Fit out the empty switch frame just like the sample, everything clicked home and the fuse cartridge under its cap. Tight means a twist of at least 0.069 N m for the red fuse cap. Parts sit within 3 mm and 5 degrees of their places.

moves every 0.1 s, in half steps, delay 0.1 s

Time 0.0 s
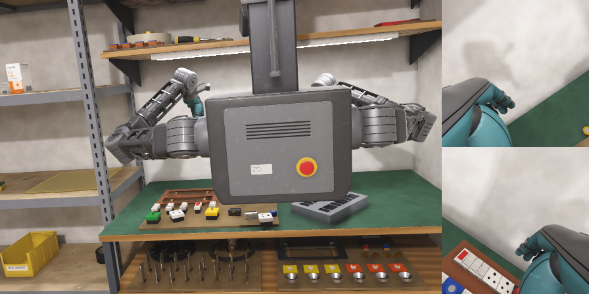C512 R595567625500600501511499599096t515488623i521606624m504606625r487607622e652553539 L474553626500600499488499401096t515512623i521394624m504394625r487393622e413553551

hold
L494502487500506500500
L486504468500516500500
L476506447500528500500
L470508434500536500500
L466508426500538500500
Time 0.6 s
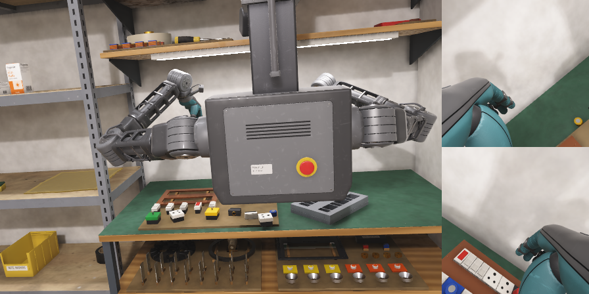C512 R595567625500600501511499599096t515488623i521606624m504606625r487607622e652553539 L469554616500600500471500404096t515512623i521394624m504394625r487393622e405553540

L466508424500540500500
L466508424500540500500
L466508424498540501500
L466508424498540501500
L466508426500540500500
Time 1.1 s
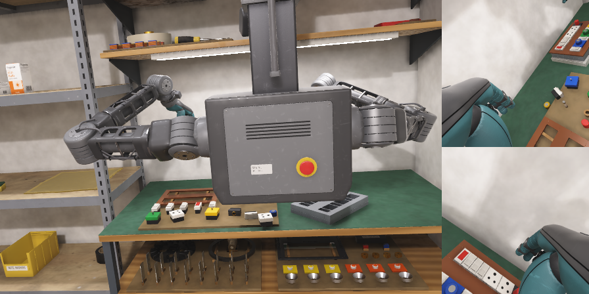C512 R595567625499600501511499599096t515488623i521606624m504606625r487607622e652553539 L460556596499600500438499421096t515512623i521394624m504394625r487393622e392538511

L466508426499540498500e498410381
L463510426499538498500
L465510425499538498500
L465510425500538500500
L470508434500534500500
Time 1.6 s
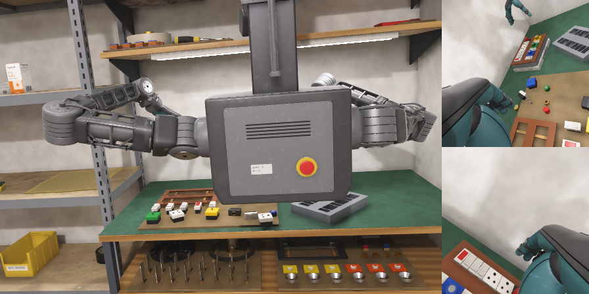C512 R595567625499600501511499599096t515488623i521606624m504606625r487607622e652553539 L452559578499600500416500445096t515512623i521394624m504394625r487393622e393523489

L477506449500528500500
L485504470498518501500
L492502488
hold
L500500500
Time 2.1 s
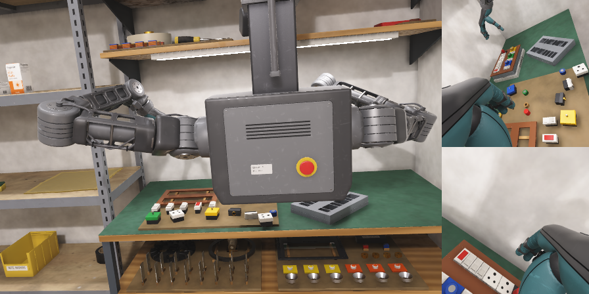C512 R595567625500600501511499599096t515488623i521606624m504606625r487607622e652553539 L447560569499600500408499460096t515512623i521394624m504394625r487393622e395522478

hold
B500503500
B500512500
B500525500
B500538500
B500549500
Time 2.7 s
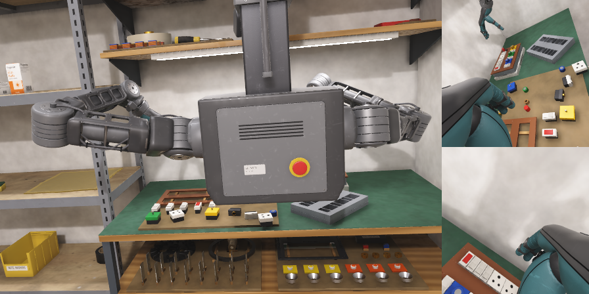C512 R586567626500600501511499599096t515488623i521606624m504606625r487607622e643553540 L439560570499600500408499460096t515512623i521394624m504394625r487393622e386522480

B500557499
B500562499
B500565500
B499566500
B499564500
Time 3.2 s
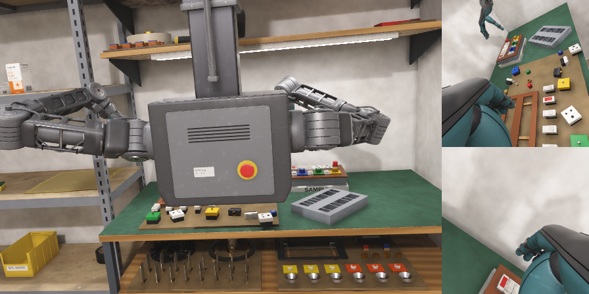C512 R554567630500600501512499599096t515488623i521606624m504606625r487607622e611553544 L406560574499600500408499460096t515512623i521394624m504394625r487393622e353522483

B500559499
B500552500
B500543500
B500532500
B500520499
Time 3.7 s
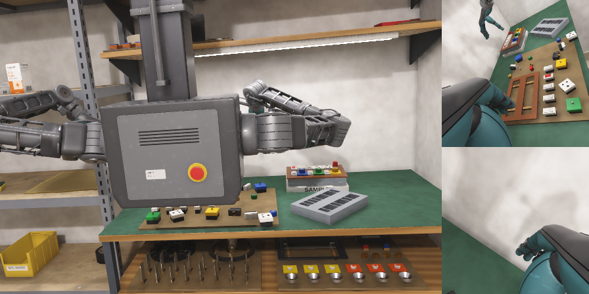C512 R529568632499600501512499599096t515488623i521606624m504606625r487607622e588553546 L381560577499600500408499460096t515512623i521394624m504394625r487393622e331522486

hold
hold
hold
hold
hold
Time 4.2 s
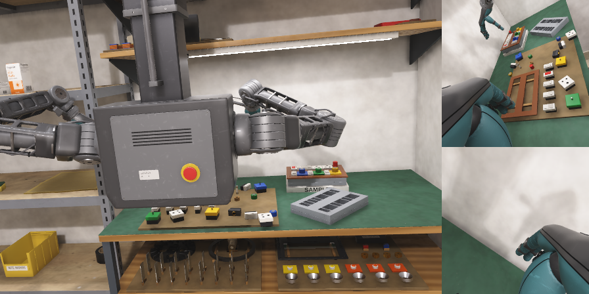C512 R527567632500600501512499599096t515488623i521606624m504606625r487607622e583553547 L379560577499600500408499461096t515512623i521394624m504394625r487393622e326522487

hold
hold
hold
R500492500e500492500 L500492500e500492500
R500480500e500480500 L500480500e500480500
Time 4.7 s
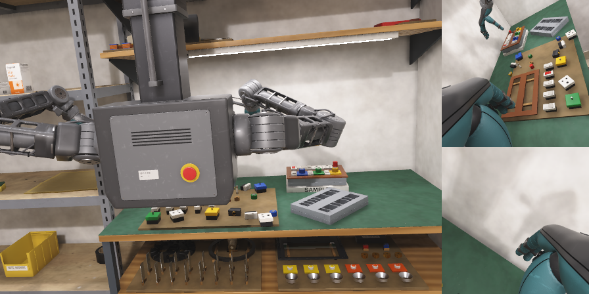C512 R526567633500600501512499599096t515488623i521606624m504606625r487607622e583553547 L379560577499600500408499461096t515512623i521394624m504394625r487393622e326522487

R500466500e500466500 L500468500e500466500
R500458500e500458500 L500458500e500458500
R500448500e498452501 L500448500e498456501
R500446500e498450501 L500444500e500454503
R500448500e498450501 L500448500e500454500
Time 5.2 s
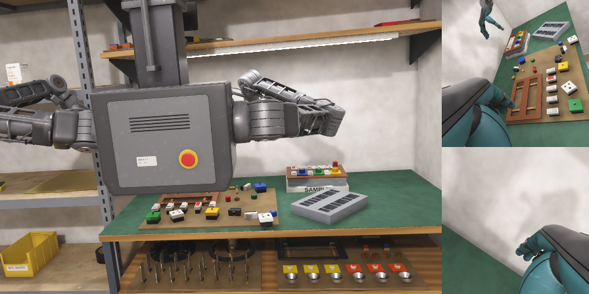C512 R526555632500600501512499599096t515488623i521606624m504606625r487607622e583541547 L379547577499600500408499461096t515512623i521394624m504394625r487393622e326511487

R500454500e500454500 L500454500e500454500
R500454500e500454500 L500454500e500454500
R500454500e500454500 L500454500e500454500
R500452500e500454500 L500454500e500454500
R500454500e500454500 L500454500e500454500
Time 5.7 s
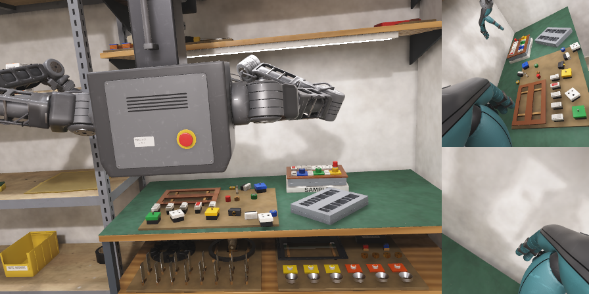C512 R526542632500600501512499599096t515488623i521606624m504606625r487607622e583529547 L379535577499600500408499461096t515512623i521394624m504394625r487393622e326499487

R500454500e500454500 L500454500e500454500
R500458500e500456500 L500458500e500454500
R499432508e500448500 L501452507e500452500
R501494510502500499500 L502498509e500502500
R502494509500500500500
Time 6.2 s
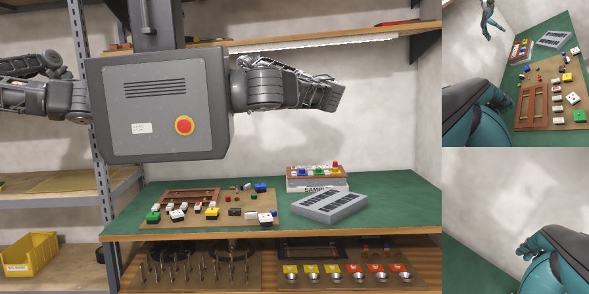C512 R527541631501600498512502599096t515488623i521606624m504606625r487607622e583524547 L379529576499600500408499461096t515512623i521394624m504394625r487393622e326493487

hold
L500502503
hold
hold
Ri499500500m500493500r500499500
Ri497500500m500467494r500480501
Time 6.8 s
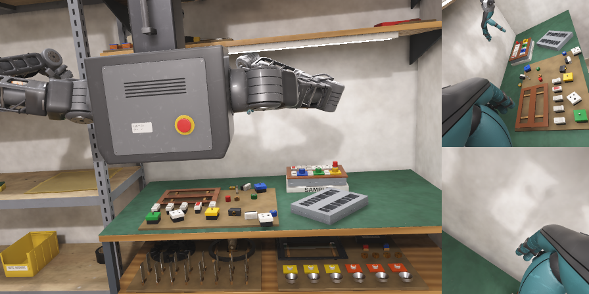C512 R527541632500600497512503599096t515488623i521606624m504606625r487607622e583524547 L378529577499600500408499461096t515512623i521394624m504394625r487393622e326493487

Ri495500500m501444473r501448487
Ri495500500m502448457r502437457
Rm501471460r502457447
Rr502485460
Rm501497492r501498486
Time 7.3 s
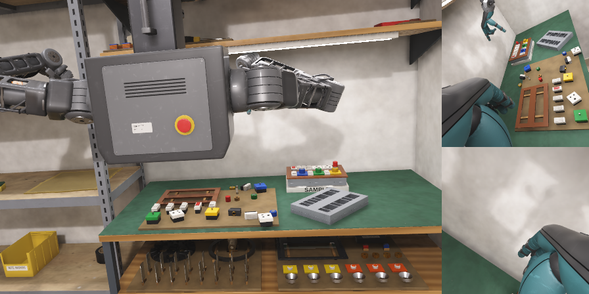C512 R527541632500600497512503599072t515488623i516605624m505545586r489541584e583524547 L379528577499600500408499461096t515512623i521394624m504394625r487393622e326493487

Rm501500494r500500494
hold
R501494502m500501497
R500494503501500502500
R494496502501502504500
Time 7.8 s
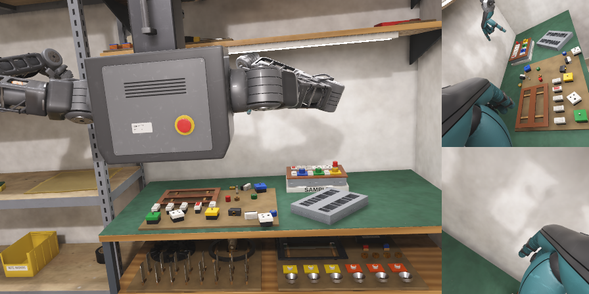C512 R527541632500600497512503599072t515488623i515605624m506544574r490540566e583524547 L379528577499600500408499461096t515512623i521394624m504394625r487393622e326493487

R487500500501502510500
R476506499500502516500e500502500
R469512498500504521500e502502499
R459516495498506525500e503508495
R452516493498506531500e500510497
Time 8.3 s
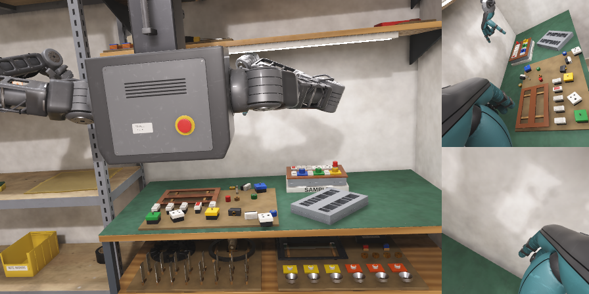C512 R522542632490599498514504599072t515488623i515605624m506544574r490540566e583525547 L379529577499600500408499461096t515512623i521394624m504394625r487393622e326493487

R443516491496508535500e500512497
R437518488493510541500e502514496
R429516484491512547500e502512496
R425514480484514553500e502516493
R424508475480518557500e502516493
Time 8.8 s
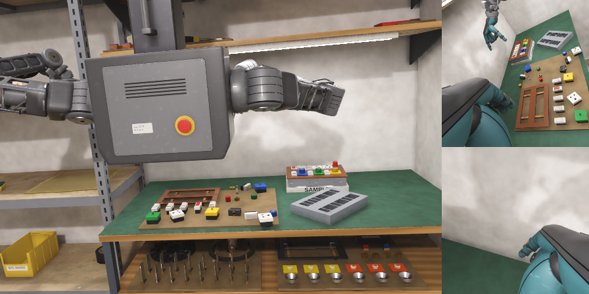C512 R503546629452588495519516597072t515488623i515605624m506544574r490540566e583529545 L379529577499600500408499461096t515512623i521394624m504394625r487393622e326494487

R423502474475520560500e501522492
R421498472471522564500e501524492
R422492470463524568500e502522490
R426488469457526570500e502520490
R433482468450526574500e502524487
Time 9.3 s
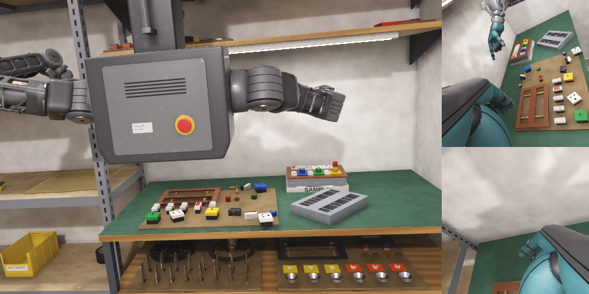C512 R482545622414550491519548586072t515488623i515605624m506544574r490540566e583533544 L379529577499600500408499461096t515512623i521394624m504394625r487393622e326493487

R441478471443528575500e502522487
R450476475436528576500e502522487
R459476480427528575500e501524489
R470476486420528576500e501526486
R481480493416528577500e501524486
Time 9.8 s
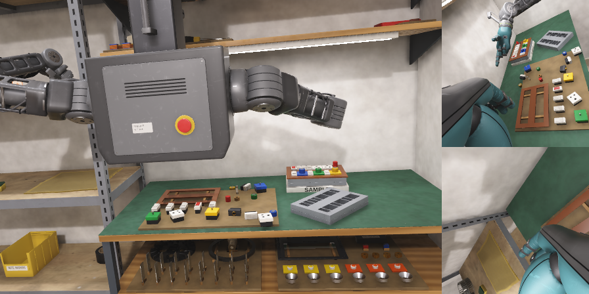C512 R467537616402482507487588546072t515488623i515605624m506544574r490540566e584539541 L379529577499600500408499461096t515512623i521394624m504394625r487393622e326493487

R490486498411528578500e501524483
R497494503406526578500e500526484
R502498509404526582500
R497496515404524585500
R494494521408522586500
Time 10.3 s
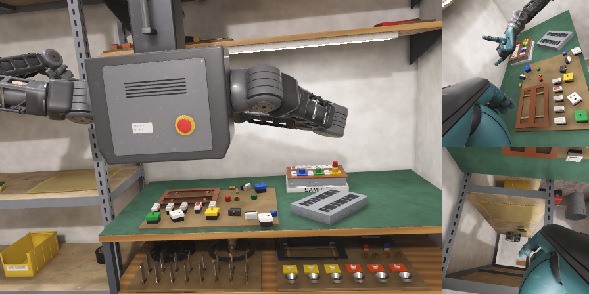C512 R466532619445450567422561482072t515488623i515605624m506544574r490540566e583546537 L379528577499600500408499461096t515512623i521394624m504394625r487393622e326493487

R491498523412524585500
R493514522414524581500e472520516
R494530518416524577500e470516517
R498544513418526573500e470518515
R497560503416528569500e470518515
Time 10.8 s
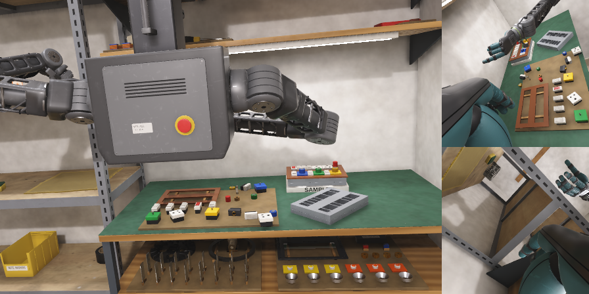C512 R466536625486488598403481483072t515488623i515605624m506544574r490540566e577551541 L379528577499600500408499461096t515512623i521394624m504394625r487393622e326493487

R496572493420528563500e472516513
R496578483423530558500e472514513
R496580474426534552500e471514512
R496582464430536547500e471514512
R495582454434536540500e472512511
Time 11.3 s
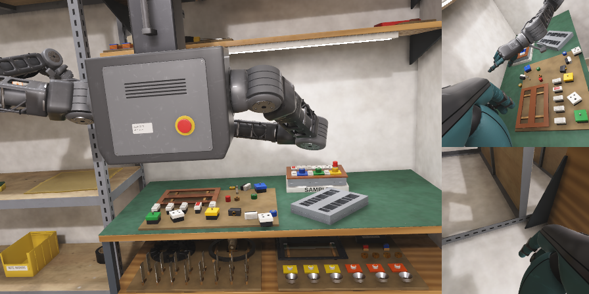C512 R465557622499554584433437539072t515488623i515605624m506544574r490540566e569555544 L379528577499600500408499461096t515512623i521394624m504394625r487393622e326493487

R497578447439536533500e474512509
R499572443444536527500e474510509
R499566440447534521500e475510508
R502558438452534515500e478508508
R504550436457532511500e477508507
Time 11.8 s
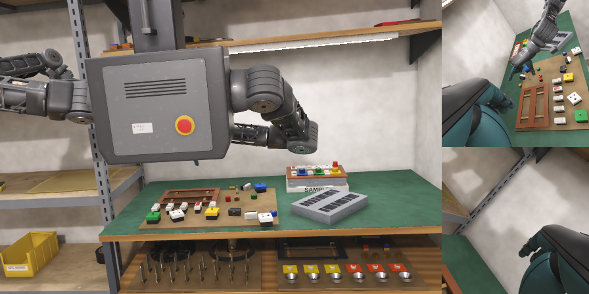C512 R464579607497590544471457585072t515488623i515605624m506544574r490540566e563558546 L379528577499600500408499461096t515512623i521394624m504394625r487393622e326493487

R506544439464530507500e480506507
R507538444467526504500e481506506
R507530449472524501500e483506504
R506522455476520499500e483504504
R507518459480518498500e487504503
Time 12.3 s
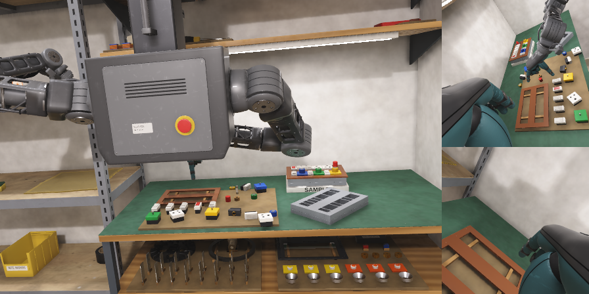C512 R466591590498599514498486599072t515488623i515605624m506544574r490540566e558560547 L379528577499600500408499461096t515512623i521394624m504394625r487393622e326493487

R508514467485514497500e490504503
R506510474487512498500e491502502
R503506482493508498500e494500502
R501504489496504498500
hold
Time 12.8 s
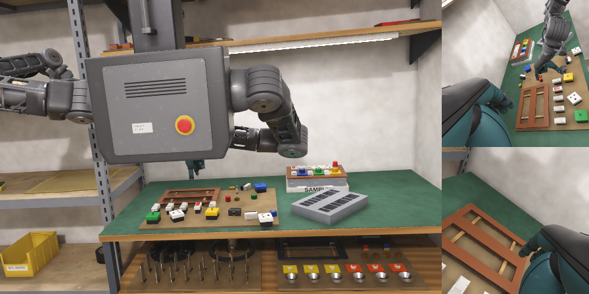C512 R467595581500600501511499599072t515488623i515605624m506544574r490540566e555561548 L379528577499600500408499461096t515512623i521394624m504394625r487393622e326493487

hold
R501500502
hold
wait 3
R500526500
R500552500t500505502i500490502
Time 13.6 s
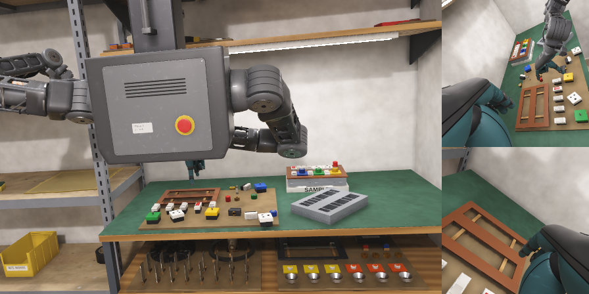C512 R467595580500600500511500599072t515488623i515605624m506544574r490540566e555561548 L379528577499600500408499461096t515512623i521394624m504394625r487393622e326493487

R500572497498502501500t500512502i500483502
R502576499t500511501i500484501e504516483
R502564499t500512500i500489500
R500544500t500509500i500496500
R500522500t500510500i500495500
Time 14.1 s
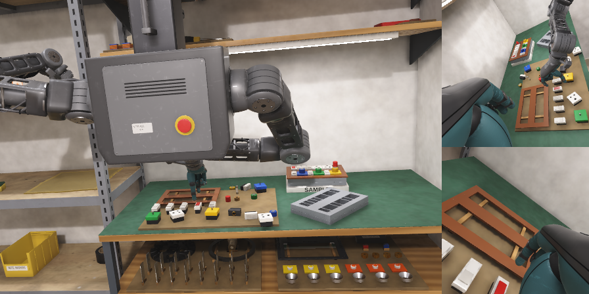C512 R468611580500600499512501599050t515500625i515588625m506544574r490540566e556565544 L379528577499600500408499461096t515512623i521394624m504394625r487393622e326493487

R499508498t500511500i501486499m500500499r500500499
Rt500502500i500497500m500499500r501500500
R500500500t500506500i500494500m500499500
Rt500499500i499506500m500500501r500500501
hold
